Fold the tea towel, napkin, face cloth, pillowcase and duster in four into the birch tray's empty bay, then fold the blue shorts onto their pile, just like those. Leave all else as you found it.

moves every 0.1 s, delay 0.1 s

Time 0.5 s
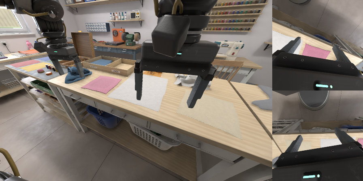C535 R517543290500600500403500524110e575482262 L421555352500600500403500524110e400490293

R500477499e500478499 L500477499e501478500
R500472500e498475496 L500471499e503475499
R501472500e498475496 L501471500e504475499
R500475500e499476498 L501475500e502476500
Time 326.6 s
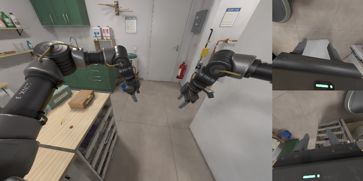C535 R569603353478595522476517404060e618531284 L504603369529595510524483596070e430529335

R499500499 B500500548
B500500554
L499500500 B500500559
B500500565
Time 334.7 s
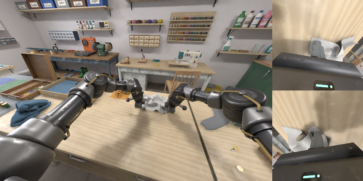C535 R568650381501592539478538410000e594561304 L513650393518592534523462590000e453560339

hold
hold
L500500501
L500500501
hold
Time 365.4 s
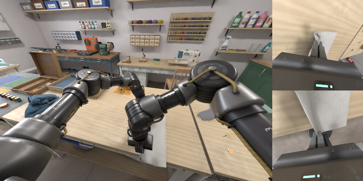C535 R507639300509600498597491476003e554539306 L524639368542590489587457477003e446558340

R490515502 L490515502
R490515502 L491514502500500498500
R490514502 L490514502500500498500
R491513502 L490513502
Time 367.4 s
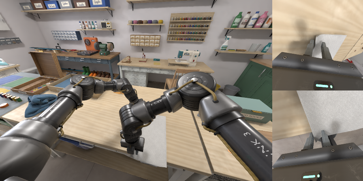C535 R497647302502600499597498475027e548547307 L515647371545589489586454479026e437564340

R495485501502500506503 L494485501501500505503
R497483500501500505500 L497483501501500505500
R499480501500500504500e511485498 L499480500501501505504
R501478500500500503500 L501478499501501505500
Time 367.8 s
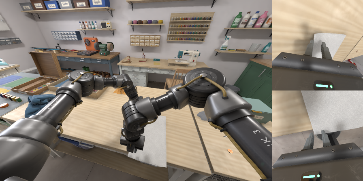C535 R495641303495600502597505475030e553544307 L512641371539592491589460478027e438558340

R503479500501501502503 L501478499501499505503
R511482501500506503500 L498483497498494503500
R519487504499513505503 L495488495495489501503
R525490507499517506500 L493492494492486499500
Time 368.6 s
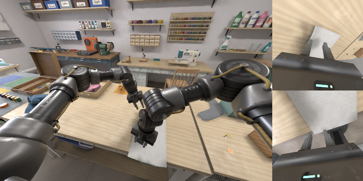C535 R507629306484599504586516451039e575537305 L510629368537592489593463502036e434551340

R526490506499517506503 L493491494492485498503
R526491506499517506500 L493493494492485498500
R525490507499517506503 L493493494492485498503
R525490507499517505500e535496487 L493492494493485499500
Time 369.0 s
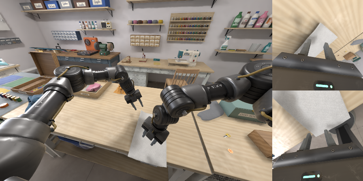C535 R517625308477597507570522432045e591537302 L507626366542590488589462525044e427552339

R525490506499517505500 L493492493493485499503
R525490506499517505500 L493491494493485498500
R525491507499517506504 L493493493493485498500
R523495512504516506500 L495496491498485497500
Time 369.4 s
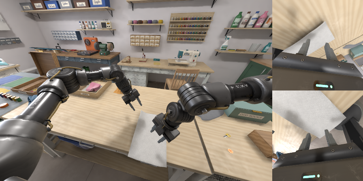C535 R528621311472595513548526416052e608537295 L504623364547588489579464550050e418555338

R519501516509514505500 L497500488504485495503
R517504518512514505500 L498502486508484494500
R516504518512514505504 L498502486509483494500
R517504518512514505500 L499501486509483494500
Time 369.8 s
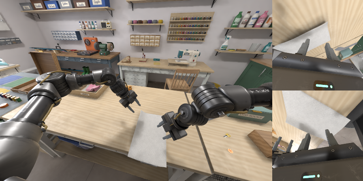C535 R536621317469590530527539412056e617541290 L502623359553585504564457563053e407560335

R518505518512514505500 L500502486509484494504
R518505518512514505500 L500502486509484494500
R517504518513514505503e511513494 L499502486509484494500e493507496
R517503518513515505500e510515495 L498502487509484494500
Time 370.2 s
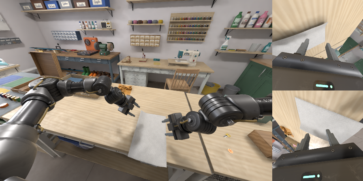C535 R543623324471582550508554416059e623547287 L502623353556578527545444570057e401564333

R517504518513515505500e509517495 L499503486509484494503
R517504519512514505500e509522496 L499503486509483494500
R517504518511513505500e509521496 L500502487509484495500
R512503511508509503500e505516497 L500500492506490496500
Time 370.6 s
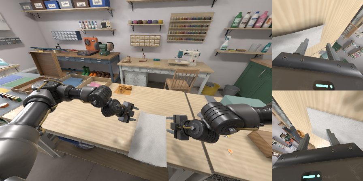C535 R549624331476571566490566426059e626553286 L502624349554570546526434570060e404566334

R505501504
hold
hold
hold
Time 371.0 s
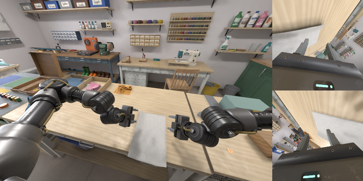C535 R552624334480566573483571432059e627556285 L501624346553565554517429569060e408566336

hold
B493500500
L500500500 B480500500
B466500500
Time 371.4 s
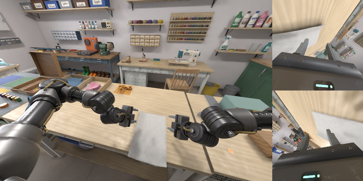C535 R552625333480566573483571431059e626556284 L501624346552566554518430569060e408566335

B454500500
B444500500
B438500500
B437500500
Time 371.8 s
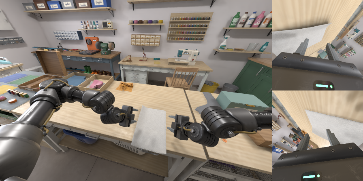C535 R552624334480566573483571431059e627556285 L501624346553566554517429569060e408566336

B437500500
B442500500
B451500500
B462500500
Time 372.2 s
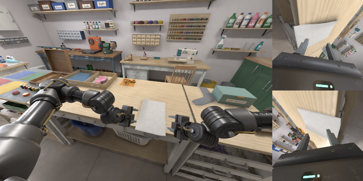C535 R552624334480565573483571432059e627557284 L501624347553565554517429568060e408566334

R501502503 B475500500
hold
hold
hold
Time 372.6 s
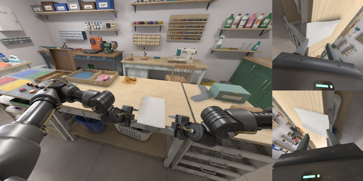C535 R552624334480565573483571432059e627557286 L501624347553565554517429568060e409566337

hold
hold
hold
R495513503504500499500 L503513501504500499500
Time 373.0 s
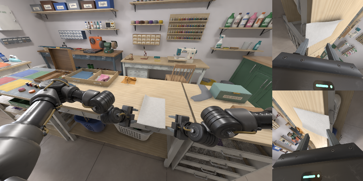C535 R552624334480566573483571431059e627556285 L501624346553566554517429569060e408566336

R491527508507500499500 L507527504507500498500
R488535509508500498500 L508536504508500498500
R489530508508500499500 L507531504508500498500
R489527505508499499500e511571470 L506528501508500498500
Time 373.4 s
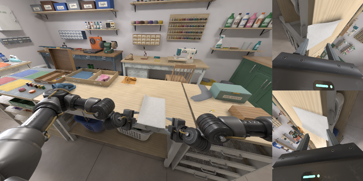C535 R549634336481560578484576437059e628578282 L504634347554560559516424563060e403588330

R492524504507500499500e507570466 L505525501507500498500
R494522506507500498500e498565469 L504523503507500498500
R497521508507500498500e492554475 L503521506507500498500e495552464
R501519508507500499500 L501520507507499498500e500545469
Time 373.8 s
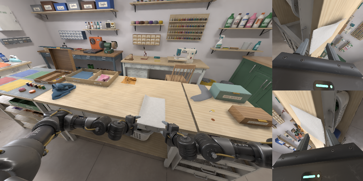C535 R545645338482554582486582444059e628603272 L506644348555553564515418556060e398611317

R503517508507500499500 L500519508506499498500e503533476
R503517508506500499500 L500518508506500499500
R503513511504500499500 L502514511504500499500
R503507515 L503507514
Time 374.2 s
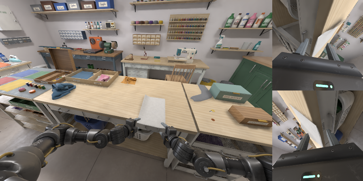C535 R546651341483548586488586450059e625610269 L507651351556548568513414550060e399619311

R504500518 L504500518
R505498518 L505498518
R504495514 L504496514
R502491507 L502491507
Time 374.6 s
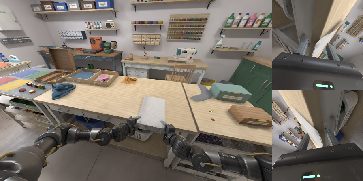C535 R548653347483547587488587451059e625609270 L508653357556546569512413549060e401619312

R500488502 L500487502501500500500
R500487500 L499486500
R500489500501500500500 L500490500
hold
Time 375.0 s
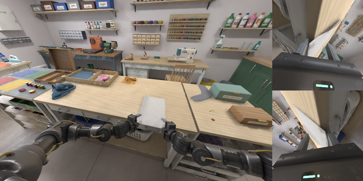C535 R548649349483547587488586451059e626606271 L509649359556546569512413548060e401616314

hold
hold
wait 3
R499500500
hold
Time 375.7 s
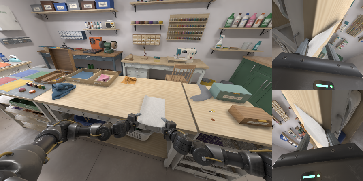C535 R548647349483546587488587452059e626606271 L509647359556546569512413548060e401616315

hold
hold
R500500500500500500492 L500500499500500500490
R500501499500500500482 L500501498500500500480
hold
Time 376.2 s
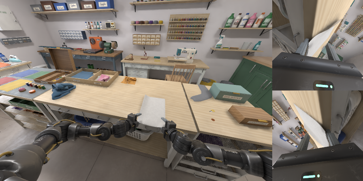C535 R548647349483546587488587452050e626606271 L509647359556546569512413548060e401616314

R499502498500500500488 L500502499500500500471
R499502498 L500502498
R499503498500500500490 L499503497500500500491
R500502498e499499502 L499503497
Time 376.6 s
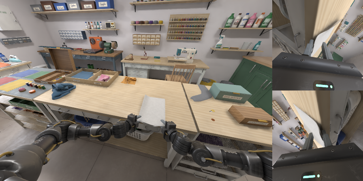C535 R548648349483546587488587452031e626607271 L509648359556546569512413548030e401616314

R500502497500500500491 L499502498500500500490
R499502497 L499502497
R499502498500500500496 L499503497500500500496
R499502498 L500502498
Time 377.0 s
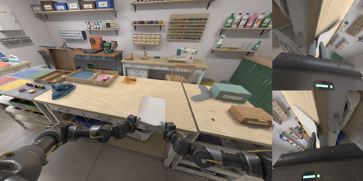C535 R547649348483546587488587452012e626607271 L508649358556546569512413548012e401617313

R500501499500500500494 L500501499500500500495
R500501499 L500500499
R500501499 L500501498
hold
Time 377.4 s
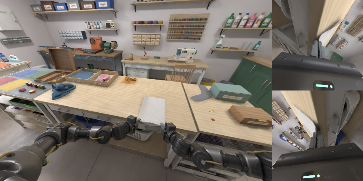C535 R547649347483546587488587452003e625607271 L508649357556546569512413548003e401618313

R500500499
L500500500
hold
hold
R500488503496500501500 L501488503496500501500
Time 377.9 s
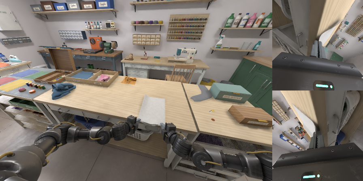C535 R547649347483546587488587452003e625607271 L508649357556546569512413548003e401618313

R500476506493500502500e509463516 L503476506493500501500e501466526
R502467509491500502500e508445526 L503467509492500502500e505448537
R502468508491500501500e501441529 L501468509491500503500e510446538
R504467509490500501500e495445527 L501467510490500503500e516448534
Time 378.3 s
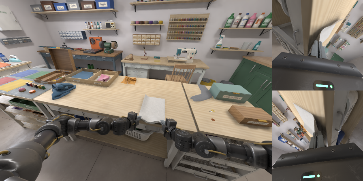C535 R547642349482551584486583447003e628596276 L509642359556551566513417554002e401608321

R505467511489500502500e492448524 L501466512489500503500e521449530
R507466513488500502500 L503465514489500503500e523449526
R506465514488501502500 L504465514488500504500
R506465513488501502500 L505465514488500504500
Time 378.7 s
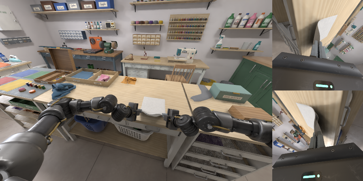C535 R549628354480561577484575436003e626576285 L510628363554561558516425564002e408588332

R505465513488501502500 L504465513488499504500
R505465512488500503500 L504465512488499503500
R505466513488500503500 L505465513489500503500
R505464513489500503500 L505464513489500503500
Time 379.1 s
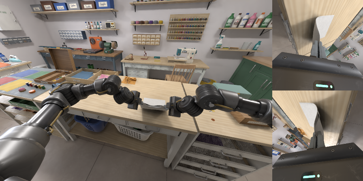C535 R551615359478572566481563425003e623560289 L512615368551572548519437575002e416571338

R505463512490500502500 L505463512490500502500e514453503
R505460512491500502500 L505460512491500502500e513445500
R505459511492500502500 L506459511492500502500e516449498
R505458511492500502500 L506458510492500502500e519453496
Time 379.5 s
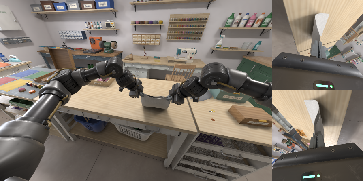C535 R553600364475580555479551417003e620548290 L514600373548579537521449583002e422554339

R506460511492500502500e483463501 L506460511492500502500e520452493
R506460512491500502500e479456499 L506459512491500502500e522449489
R506459512491500501500e474454498 L505459512491500502500e527452487
R505459510492500501500e472461499 L504459509492500502500e528458486
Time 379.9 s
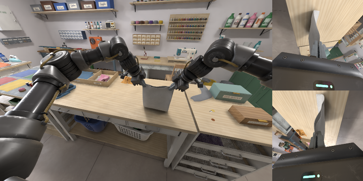C535 R556584368473585546477540411003e613534290 L517584378546585527522459589002e429534336

R502462506494500501500e475466498 L503462506495500502500e524464485
R501464503496500501500e477468496 L502464503496500501500e521467485
R500466501496500501500e476469494 L501466501496500501500e520469483
R500465501496500501500e473471494 L500465501496500501500e523473482
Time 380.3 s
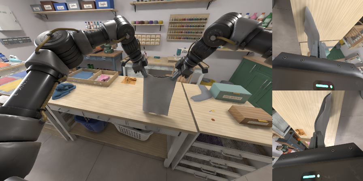C535 R557569371471588538477532408003e603519290 L518569381544588520523468592002e439519330

R500466501496500501500e469472495 L500466501497500501500e527474482
R501466501496500500500e465475495 L500466502496500501500e531476481
R501467502496500500500e459480498 L500467502496500501500e535478479
R500470502e460486501 L501470501497500501500e533483481
